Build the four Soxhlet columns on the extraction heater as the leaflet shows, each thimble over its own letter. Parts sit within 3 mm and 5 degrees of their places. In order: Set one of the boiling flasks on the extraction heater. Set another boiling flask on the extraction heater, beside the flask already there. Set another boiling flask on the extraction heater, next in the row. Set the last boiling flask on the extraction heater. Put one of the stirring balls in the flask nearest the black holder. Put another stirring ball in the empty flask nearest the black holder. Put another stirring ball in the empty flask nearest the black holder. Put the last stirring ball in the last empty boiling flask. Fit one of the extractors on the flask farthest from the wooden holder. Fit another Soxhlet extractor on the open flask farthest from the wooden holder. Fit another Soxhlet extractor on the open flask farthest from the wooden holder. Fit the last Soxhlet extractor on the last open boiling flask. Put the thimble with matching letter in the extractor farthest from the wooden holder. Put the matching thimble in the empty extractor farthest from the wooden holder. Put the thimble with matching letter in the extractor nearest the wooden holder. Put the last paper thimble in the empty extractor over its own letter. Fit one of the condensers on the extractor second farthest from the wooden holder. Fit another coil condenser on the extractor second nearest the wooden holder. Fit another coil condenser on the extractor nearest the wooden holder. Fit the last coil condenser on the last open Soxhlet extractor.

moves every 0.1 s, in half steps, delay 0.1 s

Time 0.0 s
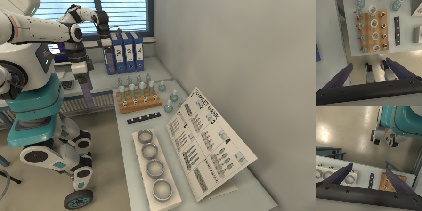C540 R425600385500600500464500593128e408514314 L427602467500600500537500407128e374538520

hold
R500506500 L500506500
R500520500e500518500 L500520500e500518500
R500534500e500536500 L500534500e500536500
R500538500e499544498 L500538500e500542500
R500528500e499534498 L500530500e500532500
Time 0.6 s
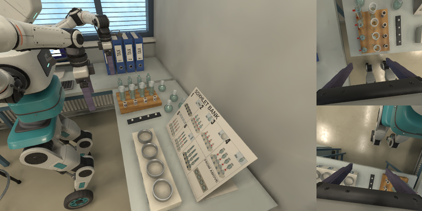C540 R425606385500600500464500593128e408518314 L427607467500600500537500407128e374542520

R500514500e497516500
L500502500
hold
hold
hold
B503500499
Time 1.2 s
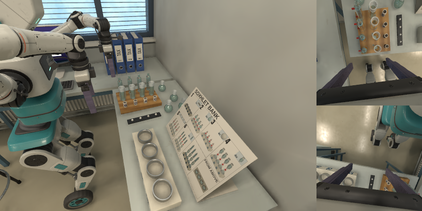C540 R425608385500600500464500593128e408522314 L427610467500600500537500407128e374546520

B515500495
B531500491
B544499487
B549499485
B546500486
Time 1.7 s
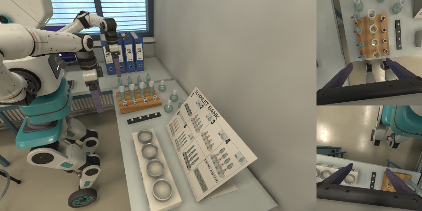C540 R435608387500600500466500594128e416522317 L439610469501600500534500406128e387546523

B535500490
B518500495
hold
hold
hold
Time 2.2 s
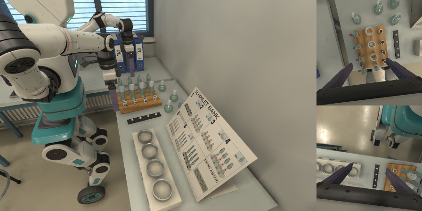C540 R450608389500600500469500595128e428522320 L456610471500600500531500405128e406547527

hold
hold
hold
L497498503
L486492512
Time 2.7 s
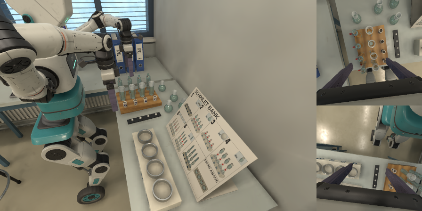C540 R449608389500600500469500595128e427522319 L455610471500600500531500405128e405546527

L471484522
L451472539
L436462554
L427458562
L422456563e418494546
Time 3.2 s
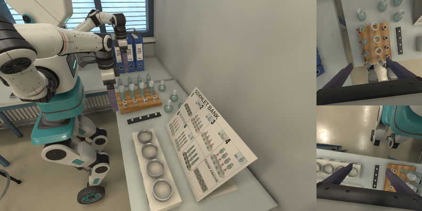C540 R449608389500600500469500595128e427522319 L446604480501600500531500405128e395546535

L420454563
L418454564
L419456566
L421456565
L424456562
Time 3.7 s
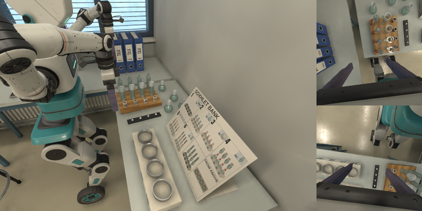C540 R449608389500600500469500595128e427523319 L424592497501600500531499405128e372547547

L430460557e431514514
L445470544e446504507
L464480528e459494501
L483490514e477492498
hold
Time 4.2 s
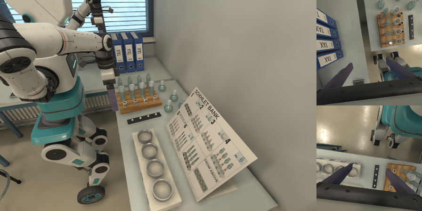C540 R449608389500600500469500595128e427522319 L408583510501600499531499405128e355550551

hold
hold
hold
R502500499500502500500
R504498499503506500500
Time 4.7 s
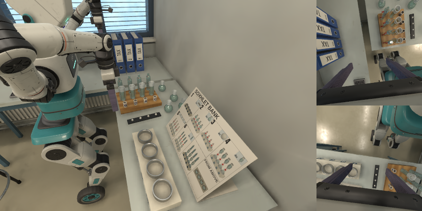C540 R449608389500600500469500595128e427522319 L408582511500600500531500405128e354550551

R510494499507510499500
R517490499510516499500
R523488496511522501500e483508477
R527484495516526500500e478510474
R530482495518530500500e479518466
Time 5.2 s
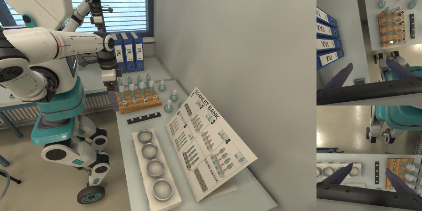C540 R453606388500600508483492598128e425525315 L408582511500600500531500405128e354550551

R536480493523536502500e478526461
R542478491527540504500e475534458
R546476490529542504500e475542455
R546476487532544507500e475546455
R549476487535544510500e478554456
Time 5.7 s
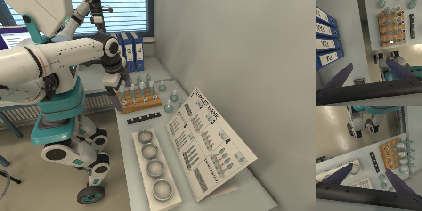C540 R464600386505595532519468593128e419533304 L408582511500600500531500405128e354550551

R551478489539546512500e481562459
R552482490540546516500e485570460
R553484492544544521500e491576465
R554490496546542524500e501582473
R554494504546540526500e510588481
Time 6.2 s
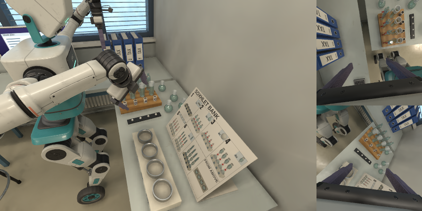C540 R478595383512577563560444557128e414551293 L408582511500600500531500405128e354550551

R554500514544536531500e519592489
R552504527545530535500e530586498
R549508542545524538500e539588509
R545510556541518539500e549582521
R541512573538514541500e557572533
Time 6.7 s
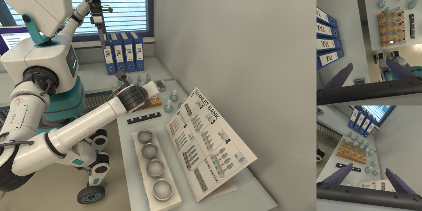C540 R492595390513548587588454512128e420576291 L408582511500600500531500405128e354549551

R535510591533508542500e563564543
R525512607528504542500e569552554
R517510619521500540500e574532563
R507510628512496539500e576520571
R495510633507492536500e576508580
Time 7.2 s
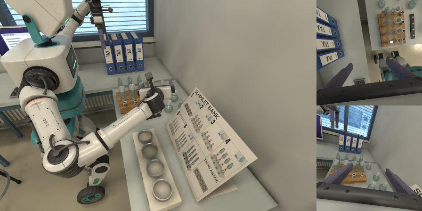C540 R500598418501527596600491501128e439592304 L408582511500600500531500405128e354550551

R485510636500492531500e571494584
R478510634493492529500e566474583
R473514628487492524500e560460586
R470516620481494518500e551454588
R470518607479496512500e541446586
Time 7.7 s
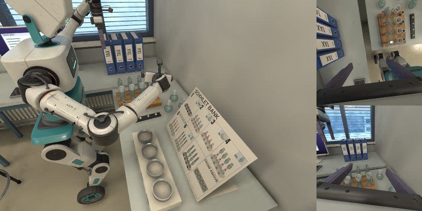C540 R495602455485530594598519509128e459588328 L408582511500600500531500405128e354550551

R472522594477498509500e533440585
R481524582474502504500e525432581 Le500500500
R487524571475504498500e515424579
R497520558475506495500e504426570
R505516546475508492500e497428568
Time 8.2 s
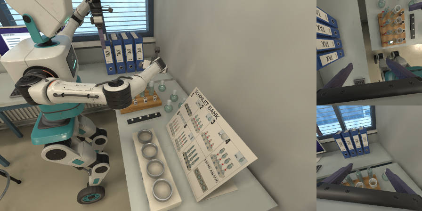C540 R489608478483549585596526504128e467571352 L408582511500600500531500405128e354550551

R513514537477510488500e491430560
R522508529478512487500e486436554
R525504521480512486500e482440550
R529498515484512485500e481444545
R529494512487512485500e478450539
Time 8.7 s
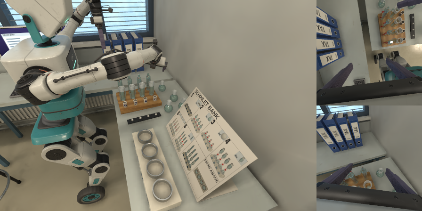C540 R494610487497567574598515490128e465554368 L408582511500600500531500405128e354550551

R528490508488510486500e479458534
R525488505490510488500e481466527
R524488503494508490500e483470523
R520490502495506491500
R514492501496504493500
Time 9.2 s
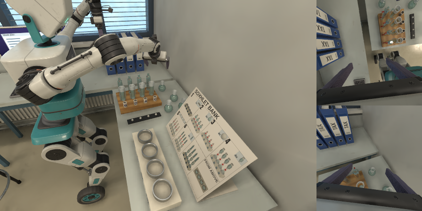C540 R502607488511573568598503481128e460543377 L408582511500600500531500405128e354550551

hold
R503500500
hold
R500500500
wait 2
R504500507
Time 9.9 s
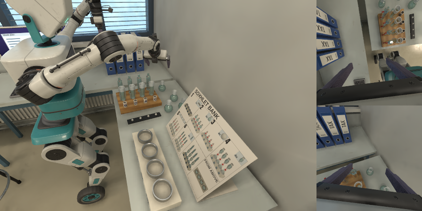C540 R503607488514573567598500480128e459541379 L408582511500600500531500405128e354550551

R509504516500500500460
R513534528500500500460
R521566537500502500460
R525586545
R526590546
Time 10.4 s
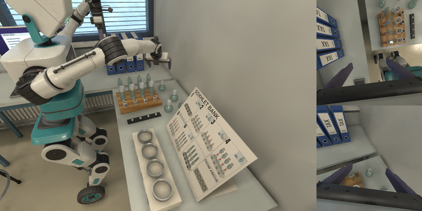C540 R506614494514573567598500479128e460549385 L408582511500600500531500405128e354550551

R522588542
R519584534
R511566519
R505544509502502499460
R504520502502502499460
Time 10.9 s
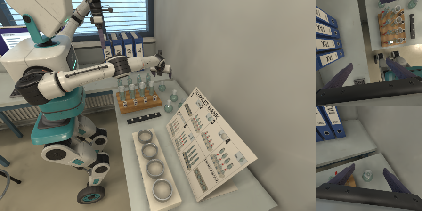C540 R511636503514573566598501479098e459570399 L408582511500600500531500405128e354550551

hold
hold
hold
hold
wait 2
R500514500
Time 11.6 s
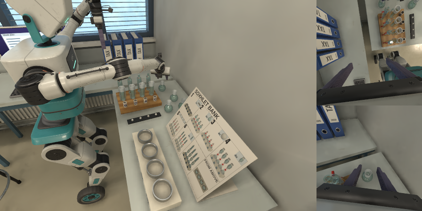C540 R511639503515573567598500478058e459572399 L408582511500600500531500405128e354550551

R498528501
R498542501500498500500
R498544501
R500538500
R500524500
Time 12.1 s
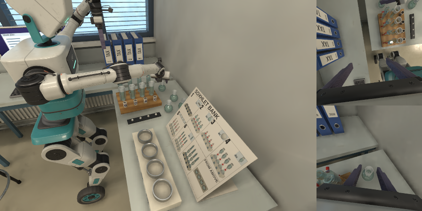C540 R511648504514573567598500479058e458578400 L408582511500600500531500405128e354550551

R500512500
hold
hold
R500500500500500500460
R500500500500500500460
R500500500500500500460
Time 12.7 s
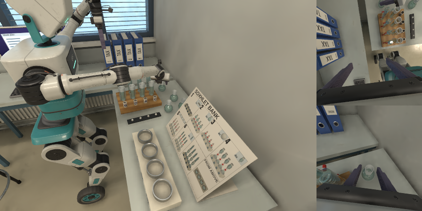C540 R511650504514573567598500479058e458580401 L408582511500600500531500405128e354550551

R500500500500500500460
R500500500500500500466
hold
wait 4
R502482493
R504464483
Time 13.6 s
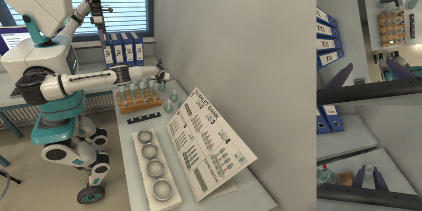C540 R511650504514573567598500479031e458580401 L408582511500600500531500405128e354550551

R509450458
R511446433e530430430
R516446413
R515452403498500501500
R515456400
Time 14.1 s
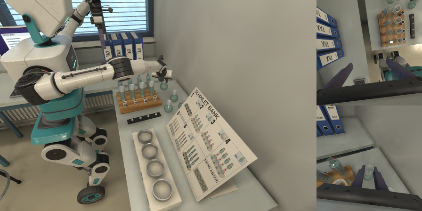C540 R514636487515573567598500479031e464565386 L408582511500600500531500405128e354550551

R515456400
R515460400
R514462399
R513462397
R513462397
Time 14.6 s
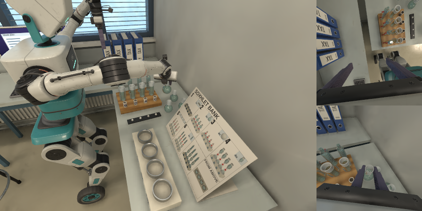C540 R518625460515573567598500479031e465555360 L408582511500600500531500405128e354550551

R513464397
R511466396e477488420
R510468394e472492421
R507472394e469496424
R506476393
